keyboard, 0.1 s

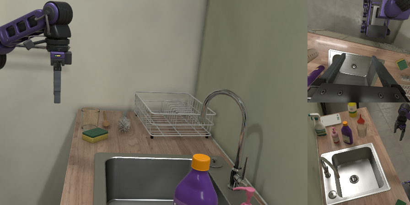R -269 294 1057, 2 100 0, -27 0 96, 80. Camera 1609, 3 26 96, 100 -10 0

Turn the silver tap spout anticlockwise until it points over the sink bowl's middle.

> d12 f1 w7 i1 l2
